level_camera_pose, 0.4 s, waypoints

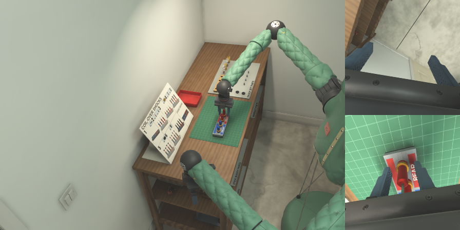R 166 1346 1439, 0 100 0, 94 0 -35, 45. L -46 1165 763, 0 100 0, -3 0 -100, 110. Base. Camera 1395, -8 67 73, 99 12 0
R542837610500600500594500465045 L489791441500600500497500400110 B500500500

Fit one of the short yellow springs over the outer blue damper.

R542823612500600500594500465045
